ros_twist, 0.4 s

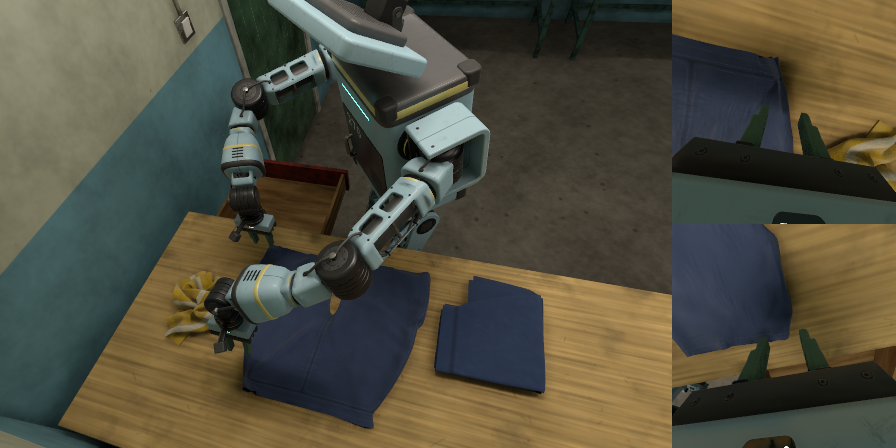R 449 12 897, 0 0 -100, 79 -62 0, 42. L 602 323 899, 16 20 -97, 79 -61 1, 42. Base. Camera 397 770 1893, -15 -58 -80, -92 37 -10

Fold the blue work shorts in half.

right_twist: {linear: {x: 0.000, y: 0.000, z: -0.065}, angular: {x: 0.00, y: 0.00, z: 0.00}}
right_gripper: {position: 0.042}
left_twist: {linear: {x: 0.006, y: 0.011, z: -0.069}, angular: {x: 0.00, y: 0.00, z: 0.00}}
left_gripper: {position: 0.042}
cmd_vel: {linear: {x: 0.000, y: 0.000}, angular: {z: 0.000}}
